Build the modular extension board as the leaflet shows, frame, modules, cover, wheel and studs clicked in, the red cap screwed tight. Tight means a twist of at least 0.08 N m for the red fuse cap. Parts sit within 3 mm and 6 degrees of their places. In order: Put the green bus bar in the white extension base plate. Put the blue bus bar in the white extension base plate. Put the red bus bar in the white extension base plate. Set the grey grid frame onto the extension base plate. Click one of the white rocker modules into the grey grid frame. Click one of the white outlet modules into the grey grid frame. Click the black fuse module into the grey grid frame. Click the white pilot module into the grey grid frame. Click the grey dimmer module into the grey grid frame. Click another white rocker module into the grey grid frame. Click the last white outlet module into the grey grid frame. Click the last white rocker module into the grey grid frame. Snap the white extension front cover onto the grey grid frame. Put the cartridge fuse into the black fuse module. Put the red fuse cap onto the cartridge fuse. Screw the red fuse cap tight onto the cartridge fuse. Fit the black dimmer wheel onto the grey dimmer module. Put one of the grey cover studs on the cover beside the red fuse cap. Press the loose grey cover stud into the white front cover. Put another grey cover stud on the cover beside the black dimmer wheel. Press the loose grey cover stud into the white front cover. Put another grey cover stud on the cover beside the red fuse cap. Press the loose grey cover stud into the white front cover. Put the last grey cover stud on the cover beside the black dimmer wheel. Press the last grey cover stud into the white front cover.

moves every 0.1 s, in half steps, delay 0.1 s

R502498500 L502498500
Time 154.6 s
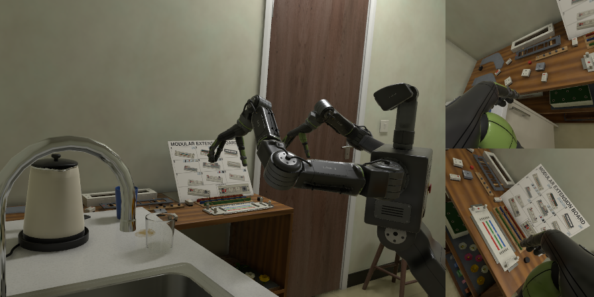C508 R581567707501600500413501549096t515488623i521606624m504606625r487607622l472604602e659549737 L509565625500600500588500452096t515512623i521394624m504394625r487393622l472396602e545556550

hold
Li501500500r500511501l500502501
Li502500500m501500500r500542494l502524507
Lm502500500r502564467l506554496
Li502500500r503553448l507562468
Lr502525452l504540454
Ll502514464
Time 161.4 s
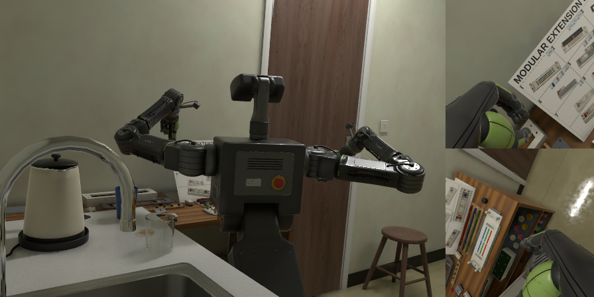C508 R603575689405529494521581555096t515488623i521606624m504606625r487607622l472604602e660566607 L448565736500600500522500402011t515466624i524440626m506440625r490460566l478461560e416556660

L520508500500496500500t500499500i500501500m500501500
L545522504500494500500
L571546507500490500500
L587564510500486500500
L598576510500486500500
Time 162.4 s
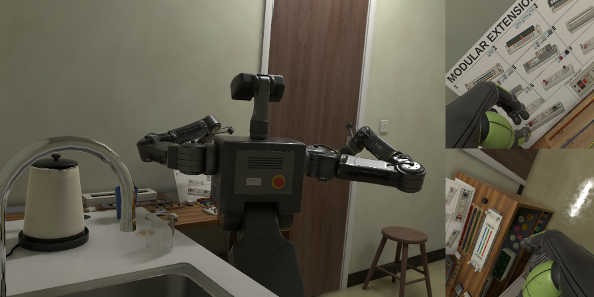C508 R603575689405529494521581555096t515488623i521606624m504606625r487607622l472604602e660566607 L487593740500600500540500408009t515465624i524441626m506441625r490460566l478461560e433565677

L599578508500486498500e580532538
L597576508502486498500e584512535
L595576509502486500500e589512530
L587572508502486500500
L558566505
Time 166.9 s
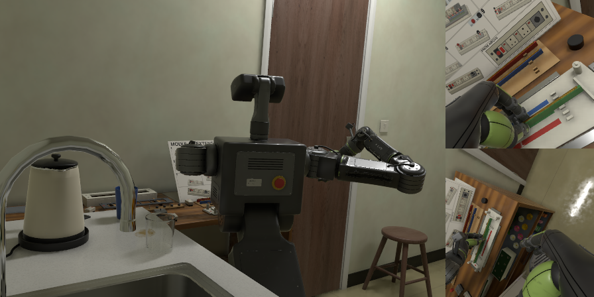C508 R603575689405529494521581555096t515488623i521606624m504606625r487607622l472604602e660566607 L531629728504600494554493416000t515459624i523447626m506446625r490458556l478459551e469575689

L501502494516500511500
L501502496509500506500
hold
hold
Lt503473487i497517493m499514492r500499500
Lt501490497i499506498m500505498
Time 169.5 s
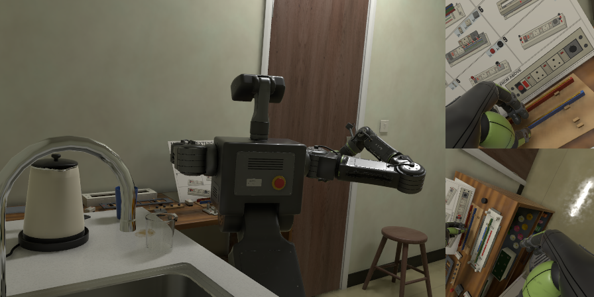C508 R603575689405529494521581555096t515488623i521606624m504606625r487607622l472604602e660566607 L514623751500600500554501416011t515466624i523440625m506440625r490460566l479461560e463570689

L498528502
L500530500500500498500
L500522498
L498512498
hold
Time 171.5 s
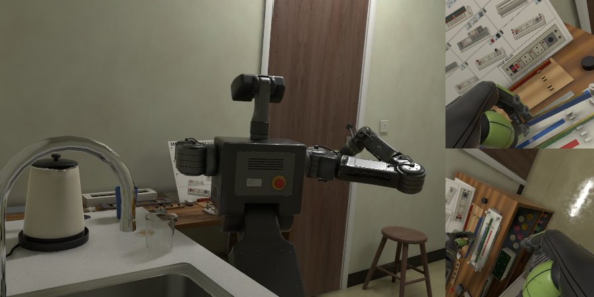C508 R603575689405529494521581555096t515488623i521606624m504606625r487607622l472604602e660566607 L528620732500600501554501416000t515460624i528449624m507446625r490460562l479460555e468569690

hold
L498500498t506466481i501519491m499517489r500499497l500499498
Lm500515491l500499498
hold
L500498498500506502500
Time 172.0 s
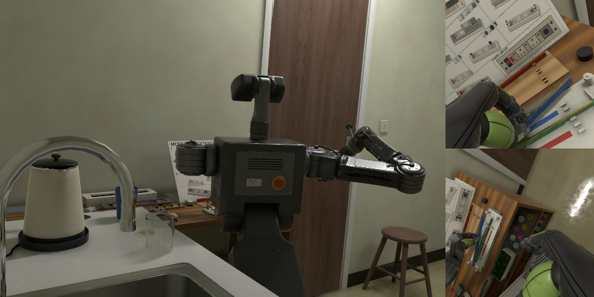C508 R603575689405529494521581555096t515488623i521606624m504606625r487607622l472604602e660566607 L529625730500600500554500416000t517459623i522446625m505448624r490459558l478459552e468572689

L500498500502510502500t502466481i496518491r500499499l500499499
L498498500504512501500
L500498500504512499500
L500498500502510500500i500520491r499499499
L498500498502510502500
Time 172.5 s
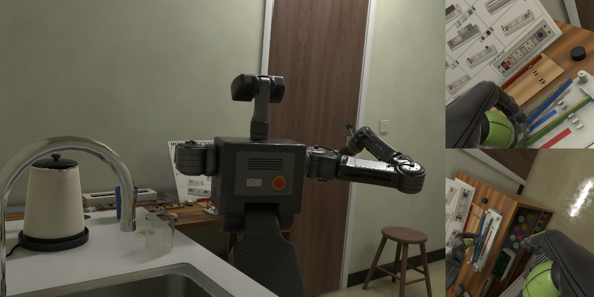C508 R603575689405529494521581555096t515488623i521606624m504606625r487607622l472604602e660566607 L529625731500600502547502412000t515459623i518445625m505448624r490458556l478458551e467571689

L500500498504512501500
L500500500504512499500
L498500500504512499500t502467482i499520490r500499500
L498500498502512500500
L498500498502512500500
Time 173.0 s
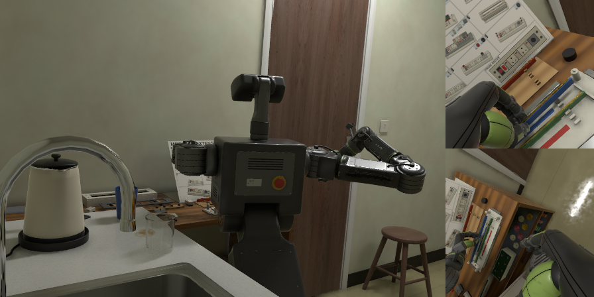C508 R603575689405529494521581555096t515488623i521606624m504606625r487607622l472604602e660566607 L529625731499600505538505407000t516459623i521445625m505448624r489458556l478458551e464571689

L500502500504510499500t501467481i497518491
hold
L500500498500502500500
hold
hold
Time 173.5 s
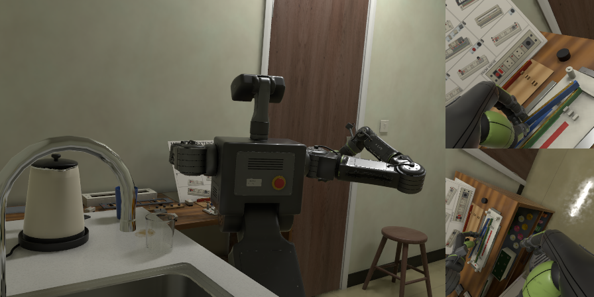C508 R603575689405529494521581555096t515488623i521606624m504606625r487607622l472604602e660566607 L530626731500600507531507405000t515459623i522446625m505447625r490457556l478458551e462571689

L498498500502496502500
L498498500503492504500
L498498498503488504500t501467482
L500498498503488504500
L500498498501490504500e517496503
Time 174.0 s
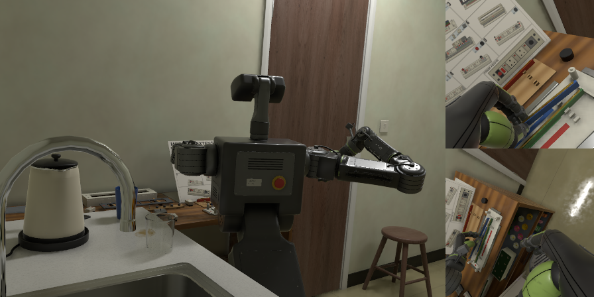C508 R603575689405529494521581555096t515488623i521606624m504606625r487607622l472604602e660566607 L529625731498600508536509407000t515459623i522446625m505447625r490457556l478458551e465571689

L498498498500490502500
L498498498502488502500
L500500498503490504500e518512501
L500498498500494502500t500468482
hold
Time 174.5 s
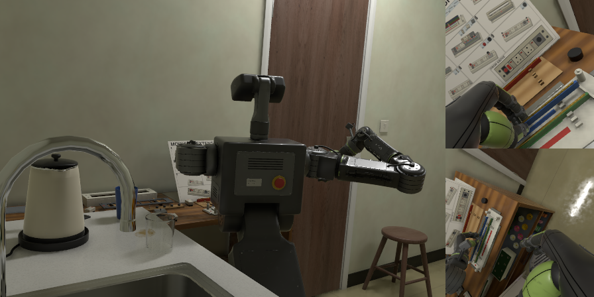C508 R603575689405529494521581555096t515488623i521606624m504606625r487607622l472604602e660566607 L529626731494599510544511411000t515459623i522446625m505447625r490457556l478458551e469572689

hold
hold
hold
L496502503489498494500
L495504505475498486500
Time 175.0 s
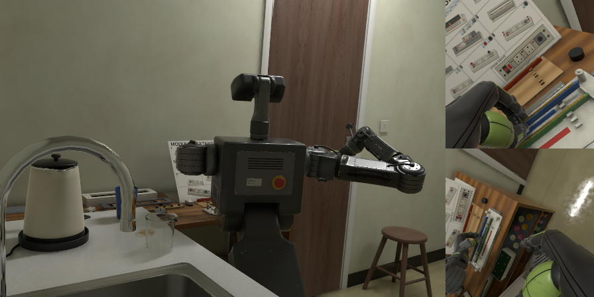C508 R603575689405529494521581555096t515488623i521606624m504606625r487607622l472604602e660566607 L530626730494599508545510411000t515459623i522446625m505447625r490457556l478458551e469573689

L495506505470498483500
L495506505472498483500
L495508505482498489500
L496506503
L498504500502500502500t499468483m500517490
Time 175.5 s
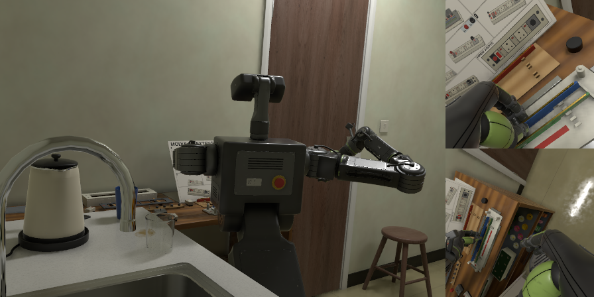C508 R603575689405529494521581555096t515488623i521606624m504606625r487607622l472604602e660566607 L529628731506599487547485413000t515459623i522446625m505447625r490457556l478458551e466576689

L498502500509500504500
L500502498514500508500
L501502496516500509500
L501502496512500508500
L499502496
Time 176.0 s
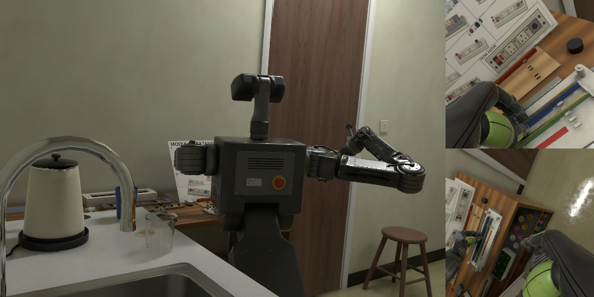C508 R603575689405529494521581555096t515488623i521606624m504606625r487607622l472604602e660566607 L529629731500600496548497412000t514459623i522446625m505447625r490457556l478458551e467576689

hold
hold
hold
L496498501t498483493i499509496m500509495
L496498503t499500500i500501500m500501500
Lt500502500i500498500m500498500
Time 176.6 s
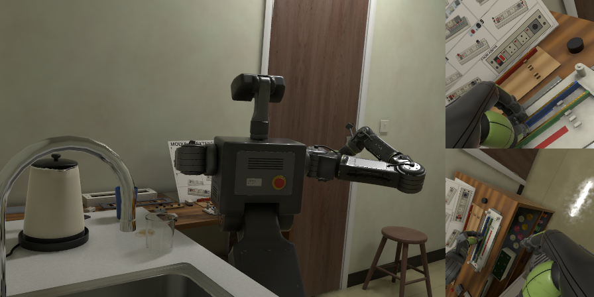C508 R603575689405529494521581555096t515488623i521606624m504606625r487607622l472604602e660566607 L529629731500600497548498412000t514460624i522446625m506447625r490457556l478458551e468576689

L498494500t500503500i500496500m499496500
L498476500
L495458505m500498500e499472504
L480450526507498503500t500501500i501500500m500498500r500501502l500501501
L463454552511496506500t500502500i501500500m501499500r500503503l501502503
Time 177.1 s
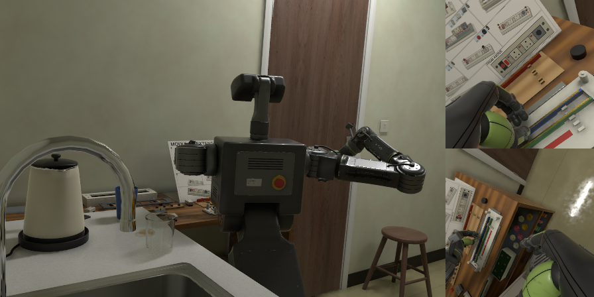C508 R603575689405529494521581555096t515488623i521606624m504606625r487607622l472604602e660566607 L528624733499600498548498412005t515463624i522442625m505443625r490457556l478458551e467573689

L448472573516494507500m501499500r500502506l501502506
L442490584518492507500i501499500m501499500r500500505l500501504
L442502584518492509500r500500503l500500502e498494500
L447506577518494509500r500500502l500500502e500496500
L465518551513496506500r500500502e502504500
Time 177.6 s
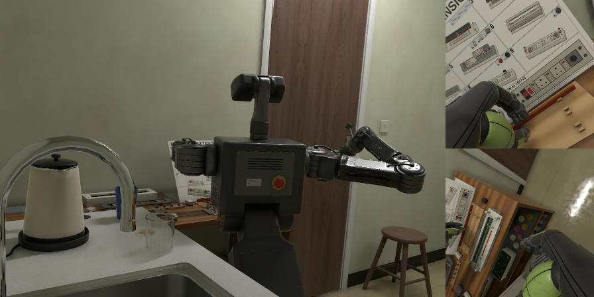C508 R603575689405529494521581555096t515488623i521606624m504606625r487607622l472604602e660566607 L514619753491599512552515416008t514465624i523441625m506441625r490459562l478460556e464569689

L482530524r500500502e504516499
L495522507r500500502l501500502
L498506500502500500500
hold
Lr500501501l500501501
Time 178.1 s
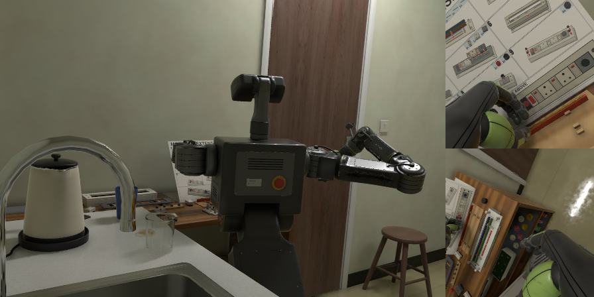C508 R603575689405529494521581555096t515488623i521606624m504606625r487607622l472604602e660566607 L511624759490598516553519417008t514465624i523441625m506441625r490459565l479460559e465571689

L498502498
L498514498
L498526498502500500500
L498528498
L498524498
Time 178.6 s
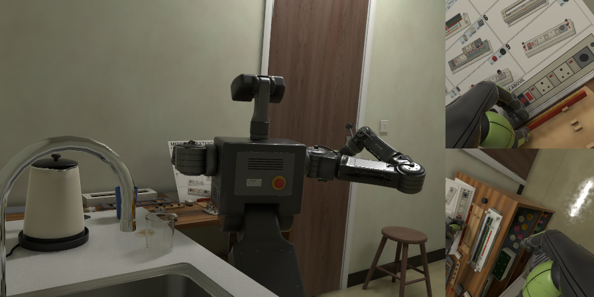C508 R603575689405529494521581555096t515488623i521606624m504606625r487607622l472604602e660566607 L511628759490598517553520418008t514465624i523441625m506441625r490460566l478461560e465572689

hold
L500502498
hold
hold
Lt501497500i500504500m500505500
hold
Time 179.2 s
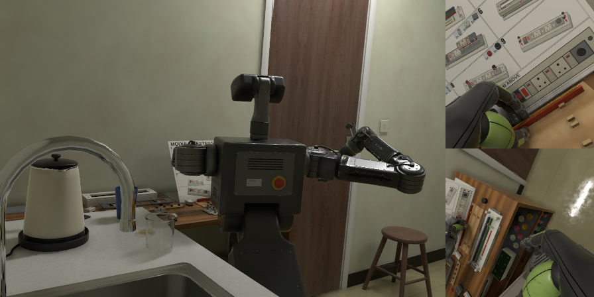C508 R603575689405529494521581555096t515488623i521606624m504606625r487607622l472604602e660566607 L511630759490598517553520418008t514465624i523441625m506441625r490460566l478461560e465574689

Lm500505500
Lt500497501i500504500m500501500
Li500504501
Lt500501500i500501500m500501499
L498500498t501487494i498506496m499508496r500500499l501499499
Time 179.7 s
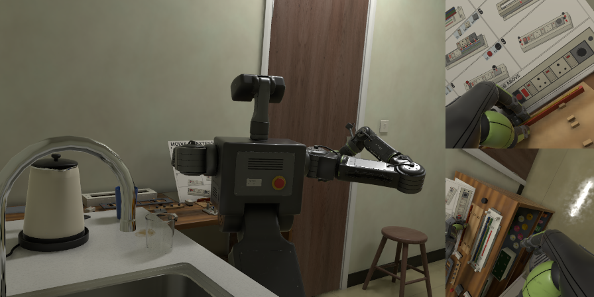C508 R603575689405529494521581555096t515488623i521606624m504606625r487607622l472604602e660566607 L511630759490598517553520418002t515462625i524445627m506445626r490460566l478461560e465574689

Lt503473486i497513492m499515492r500500497l501500497
Lt505465480i496518490m498519489
Li496517492m498518490r500500497l501500497
L498492498t504467482r500500497l501500497
L498472498t505468482
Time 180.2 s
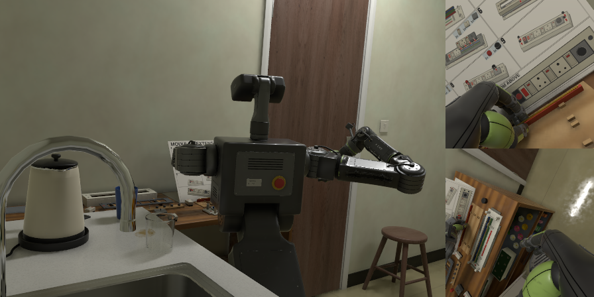C508 R603575689405529494521581555096t515488623i521606624m504606625r487607622l472604602e660566607 L510630759490598517553520418000t515459623i523446625m507446625r490460563l479461557e465575689

L499448496500504500500r500500497l500500498
L502432475498522500500r500499497l500500498e463460497
L501430453498542500500e433452488
L500444435496558499500r500499498l500499498e410458476
L502462422494568499500
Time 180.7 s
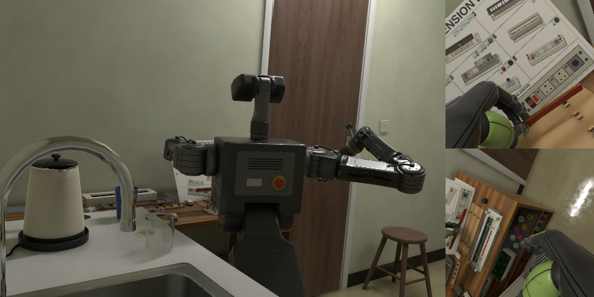C508 R603575689405529494521581555096t515488623i521606624m504606625r487607622l472604602e660566607 L511616752493598518535519408000t515459623i524446625m506447625r490460559l479461553e457567688

L503470418494572499500r500499498
L505472420494572499500
L506472422494572499500r500499499l500499499e426480455
L506472422494572501500e435476455
L506472422494572501500i496517491r499499499l500499499e445476457
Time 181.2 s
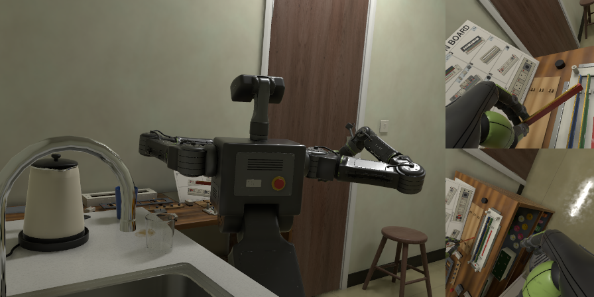C508 R603575689405529494521581555096t515488623i521606624m504606625r487607622l472604602e660567607 L513608731503599514472514405000t515459623i524446625m506447625r490459557l478459552e434561677

L506474424494574501500e456478461
L506480432494574501500e463482466
L509482439496574503500i501520491m499516491r500499500l500499500
L509488451496572503500
L509494460496572503500
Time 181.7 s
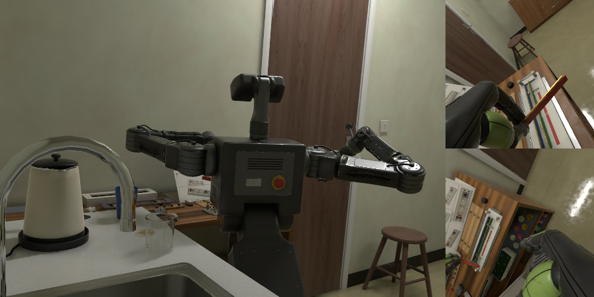C508 R603575689405529494521581555096t515488623i521606624m504606625r487607622l472604602e660566607 L516602713507600506418509443000t516459623i519445625m506449624r490458556l478458551e423556668

L511500470496572503500t502468482m498515491
L512506479496574503500
L513512492496574503500
L515518503499572504500
L515526514501572504500
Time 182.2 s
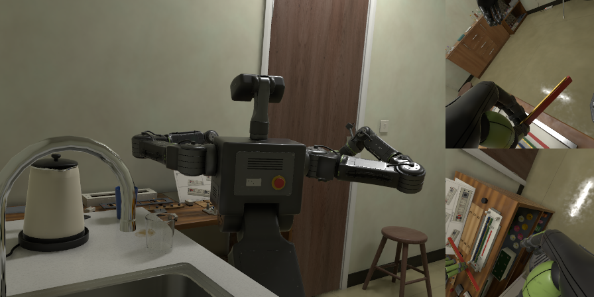C508 R603575689405529494521581555096t515488623i521606624m504606625r487607622l472604602e660566607 L519604707505600499400506505000t516459623i521445625m507448625r490457556l478458551e428562673

L515532524503572504500e576524547
L516534530503572504500e586518545
L516536532503572504500t501468482e596512543
L516544530503570504500e598512537
L513552528502564502500
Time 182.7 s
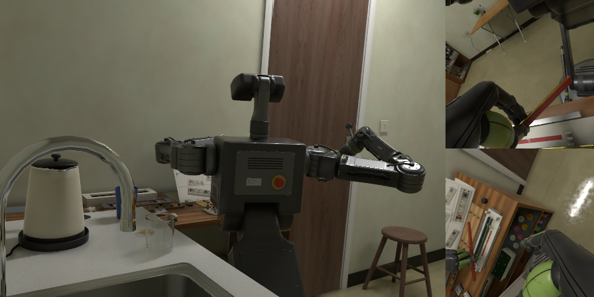C508 R603575689405529494521581555096t515488623i521606624m504606625r487607622l472604602e660566607 L523614714501600498425502566000t516459623i521445625m507448625r490457556l478458551e449569685

L510552519502544502500
L504546509502522502500
L498528502
L498508500502502500500t500469483
L498500498
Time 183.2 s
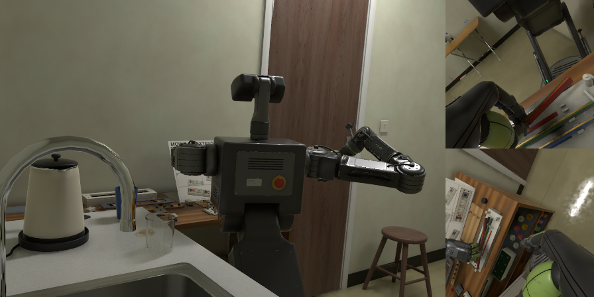C508 R603575689405529494521581555096t515488623i521606624m504606625r487607622l472604602e660566607 L525625718500600499446501584000t516459623i521445625m507448625r490457556l478458551e464574689

hold
hold
L498498500498504498500
L498498500495510497500
L498498500495512495500
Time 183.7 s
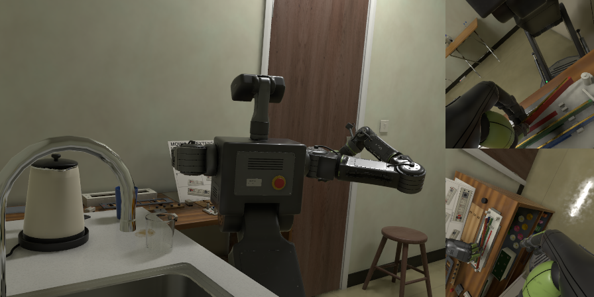C508 R603575689405529494521581555096t515488623i521606624m504606625r487607622l472604602e660566607 L525625718501600498448502585000t516459623i521445625m507448625r490457556l478458551e464574689

L496498501495510495500
L496498501493510497500
L498498500493512497500
L498498500493512497500
L498498500495512497500
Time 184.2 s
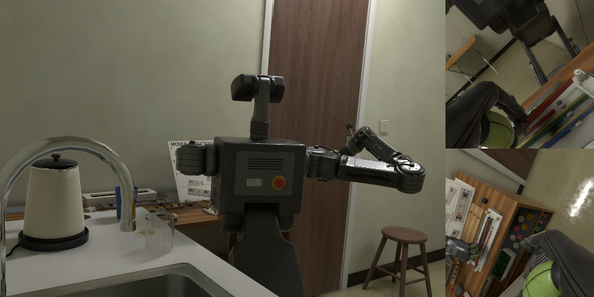C508 R603575689405529494521581555096t515488623i521606624m504606625r487607622l472604602e660566607 L525625718504600492457509590000t516459623i521445625m507448625r490457556l478458551e469575689

L496500501495512497500
L498500500493510497500t499469483
L498500500496506499500
hold
hold
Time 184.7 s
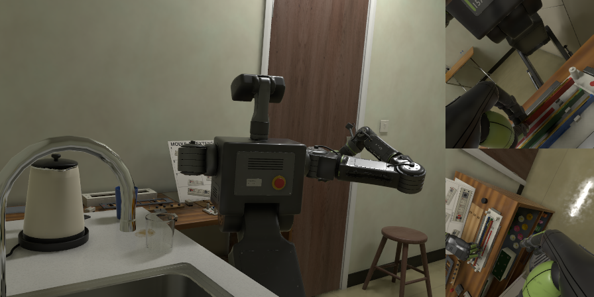C508 R603575689405529494521581555096t515488623i521606624m504606625r487607622l472604602e660566607 L525625718505599487465514593000t515459623i521445625m507448625r490457556l478458551e475575690

hold
L499502496511498506500
L501506494523496512500e472484501
L503504493527494515500
L501504494525494514500
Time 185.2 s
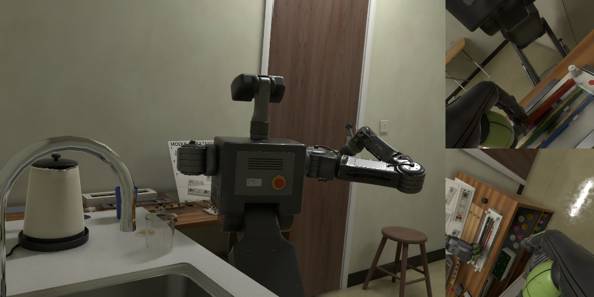C508 R603575689405529494521581555096t515488623i521606624m504606625r487607622l472604602e660566607 L525626718499600498463501593000t515459623i521446625m507448625r490457556l478458551e472574690

L501504496516496507500
L500502498
L500504498500500500500
L501508496
L501506496496500499500
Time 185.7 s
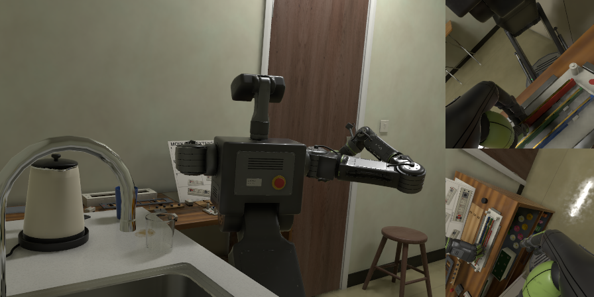C508 R603575689405529494521581555096t515488623i521606624m504606625r487607622l472604602e660566607 L525628718494600507461491592000t515459623i521446625m507448625r490457556l478458551e468572689

L501502496493500495500t499469484m498517490
L498502498488500490500
L494502503484500489500
L496502503488500492500t499469483m499515490
L498502500
